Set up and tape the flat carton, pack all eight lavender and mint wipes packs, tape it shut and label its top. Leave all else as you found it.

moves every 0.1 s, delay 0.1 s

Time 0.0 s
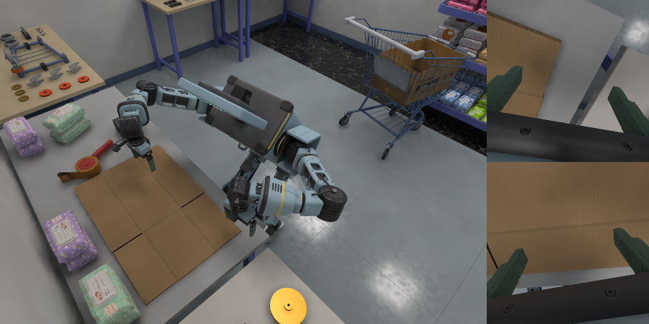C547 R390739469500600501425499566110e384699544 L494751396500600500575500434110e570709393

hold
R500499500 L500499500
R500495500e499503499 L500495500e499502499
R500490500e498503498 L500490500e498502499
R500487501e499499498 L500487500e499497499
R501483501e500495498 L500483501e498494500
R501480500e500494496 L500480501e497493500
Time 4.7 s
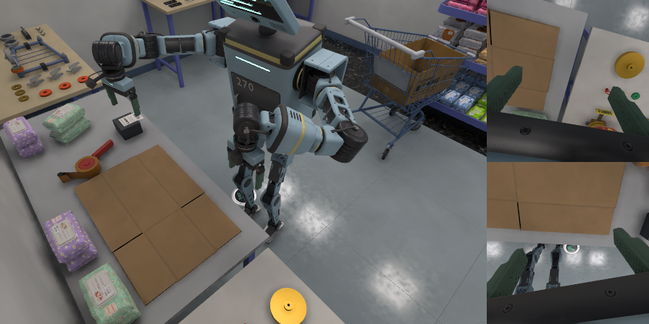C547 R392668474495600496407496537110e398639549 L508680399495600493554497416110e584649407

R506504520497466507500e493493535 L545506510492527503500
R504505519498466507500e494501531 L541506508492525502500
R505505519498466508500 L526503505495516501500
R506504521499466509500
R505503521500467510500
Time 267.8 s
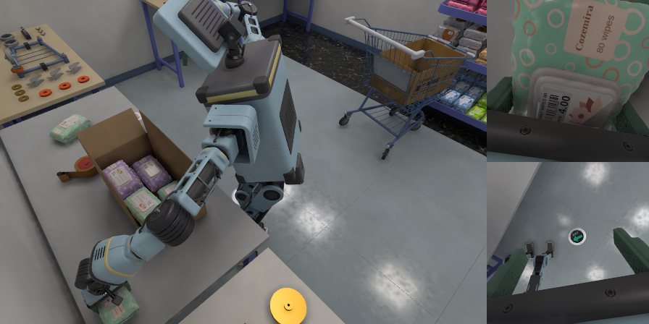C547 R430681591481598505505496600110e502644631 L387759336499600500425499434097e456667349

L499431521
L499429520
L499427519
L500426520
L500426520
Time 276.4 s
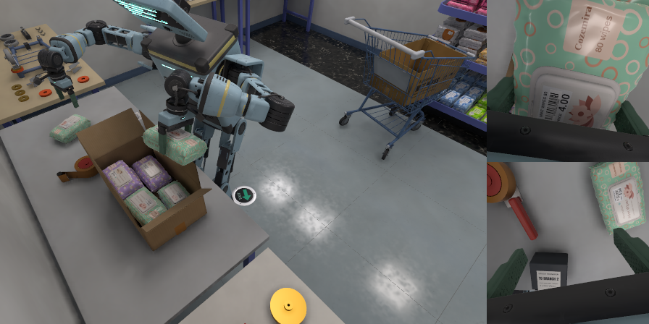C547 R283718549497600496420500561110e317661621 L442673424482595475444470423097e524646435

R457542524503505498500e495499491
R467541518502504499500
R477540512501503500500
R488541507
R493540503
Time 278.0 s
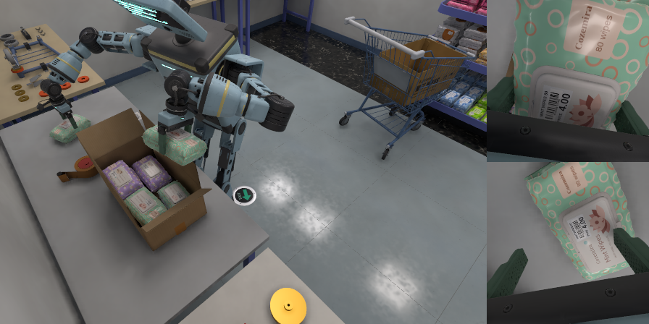C547 R266755558500600500425500566110e313665609 L442673424482595475444470423097e524646435

hold
hold
R493500505501493500500
R487500510501486500500
R485500512500483500500
R486500511500484500500
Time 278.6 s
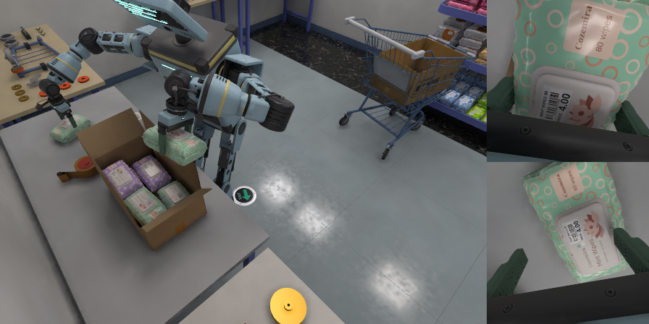C547 R262756561500600500416500555110e312666608 L442673424482595475444470423097e524646435

R491500507500491500500
R497500502500497500500
hold
hold
hold
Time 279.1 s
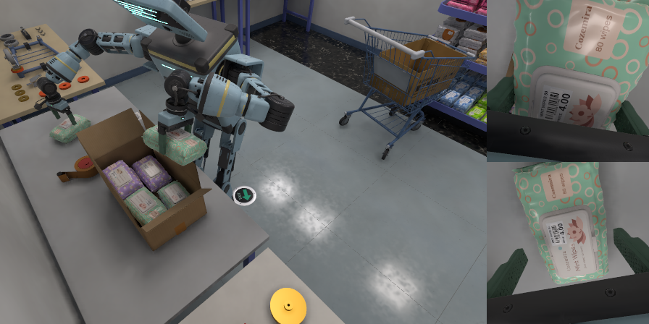C547 R259756563500600500410500544110e312666608 L442673424482595475444470423097e524646435

hold
R501504500502500505500
R503508500505500510500
R503511500505500511500
R501513499504500510500e501505502
R500513500504501508500
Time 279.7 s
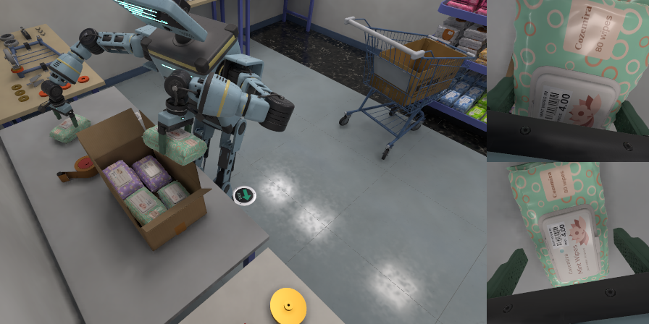C547 R260760563485599507412484544110e313667609 L442673424482595475444470423097e524646435

R499511500503500506500
R495506502
R492504505500500500500
R494506504497501493500
R497509502494500487500
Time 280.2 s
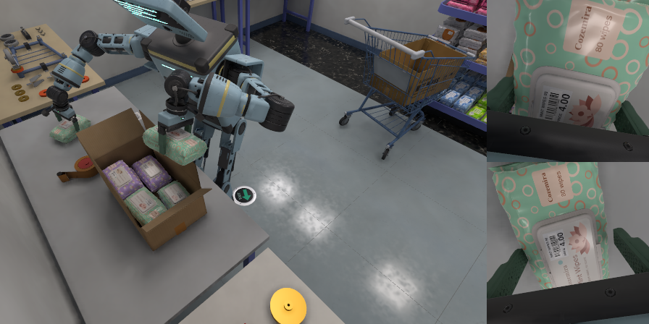C547 R258764564482598509412480544110e312669607 L442673424482595475444470423097e524646435

R498510501492500485500
R499510501492500485500
R500510500493500485500
R501509499493500487500
R503507498495500492500
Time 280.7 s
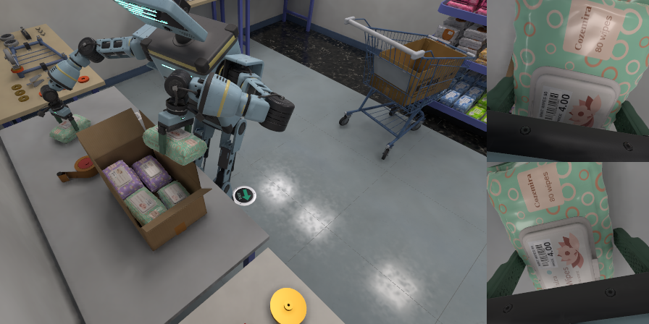C547 R258769564511599495411512545110e311677598 L442673424482595475444470423097e524646435

R505505498
R504506498503499504500
R502509499505500510500
R501510499505500511500
R500510500505500510495e500494503
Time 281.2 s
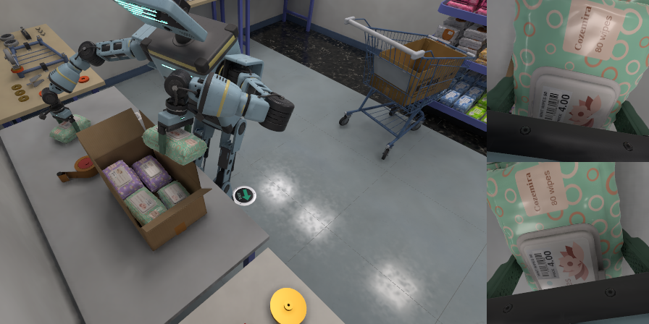C547 R259773564504600498411505545110e311676600 L442673424482595475444470423097e524646435

R500507500503500506500e500495500
R501502499501500502495
hold
R501501499500500499495
hold
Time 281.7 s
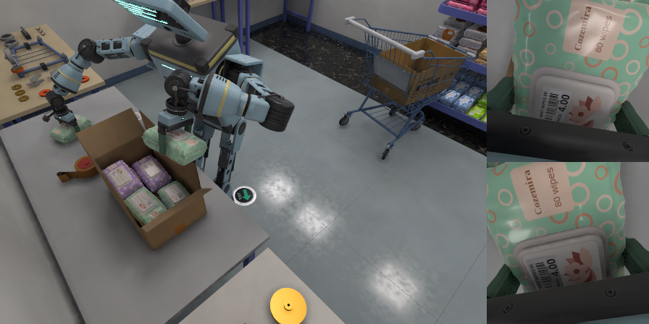C547 R259774564498600501411498545100e311675600 L442673424482595475444470423097e524646435

R501501500500500499495
hold
hold
hold
R502488499499500500495
R503473498
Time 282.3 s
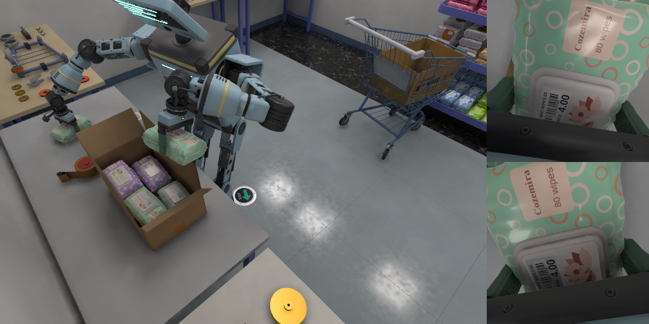C547 R259774564499600501411498545097e311674601 L442673424482595475444470423097e524646435

R507455493
R514442488500499500500
R522439483500494500495
R528444479499488500500
R534449472499481501505
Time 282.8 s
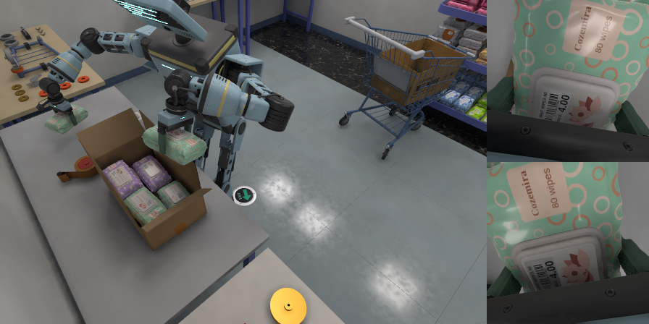C547 R267748557498600500408498539096e314665614 L442673424482595475444470423097e524646436

R540452466499475502500
R544454463498472502500e500489501
R545454463498471502500
R545454463498471502500
R545454463499471503500
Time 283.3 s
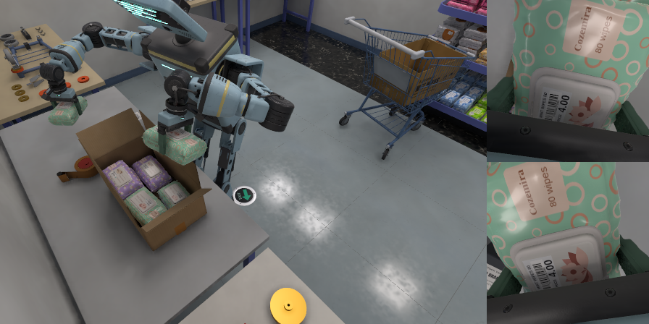C547 R289722539494600495401494491095e314659614 L442673424482595475444470423097e524646435

R544454463499471504500
R545454463499471504500e494479473
R545454464499472504500e496474469
R544454464499472504500e497474466
R544454464499472504500e499472462
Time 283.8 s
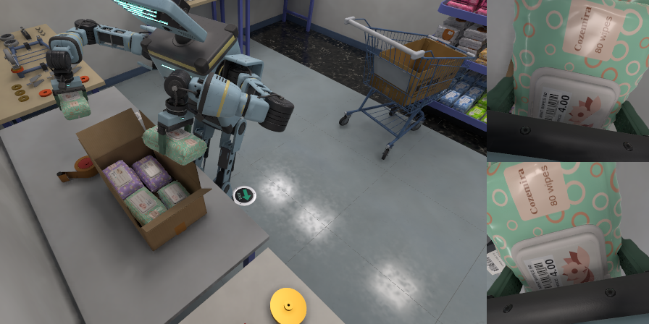C547 R313697518491599489420486441095e312648599 L441672424482595475444470423097e524646436

R542459467500474504500e502474462
R526471479499484503500e503482476
R508491493500495501500e501495491
hold
hold
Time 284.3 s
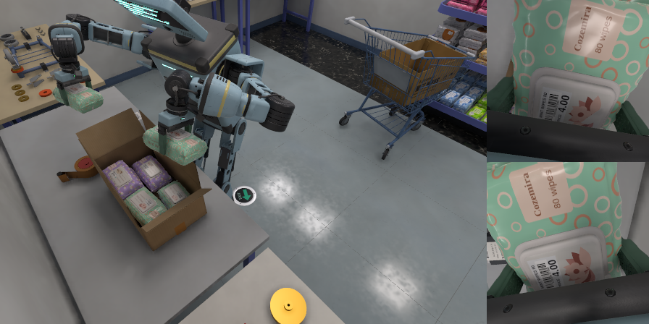C547 R327684507490598486443483420095e312641588 L442673424482595476444470423097e524646435

R500498501
hold
R501497501 L501498500
R500490501499500500500e498509498 L501490502499500501500e496506498
R500479502498500501500e497517495 L501478503e490509497
